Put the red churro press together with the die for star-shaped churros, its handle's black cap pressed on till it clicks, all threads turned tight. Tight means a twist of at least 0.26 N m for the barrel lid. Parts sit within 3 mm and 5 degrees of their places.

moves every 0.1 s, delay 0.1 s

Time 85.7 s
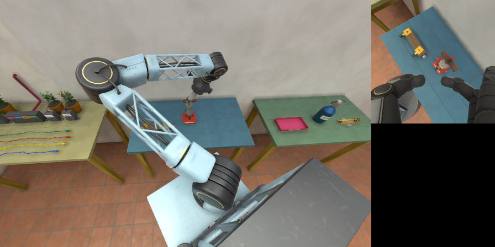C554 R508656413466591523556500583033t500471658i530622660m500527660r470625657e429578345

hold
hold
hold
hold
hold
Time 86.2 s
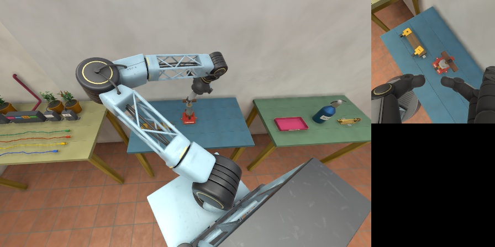C554 R508656413466591523556500583033t500471658i530622660m500527660r470625657e429578345

done
